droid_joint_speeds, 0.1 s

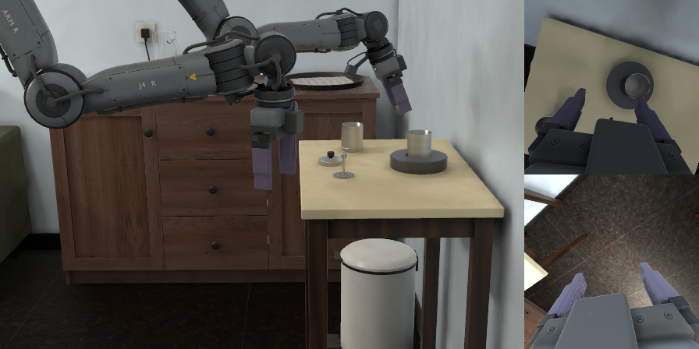R joints 14 -8 -28 87 0 -104 29, 463 -11 147, 0 0 -100, 0 -100 0, 94. L joints 25 15 48 68 2 -75 -24, 497 675 149, 34 18 -92, 48 -88 0, 86. Torso joints 573. Base. Camera 990 -1179 517, -41 87 -28, 91 42 -2

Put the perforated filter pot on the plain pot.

[0.00, 0.00, 0.00, 0.01, 0.00, 0.00, 0.00, 0.00, -0.22, 0.01, 0.53, 0.19, -0.26, -0.16, -0.25, 0.09, 0.000, 0.000, 0.000, 0.00]
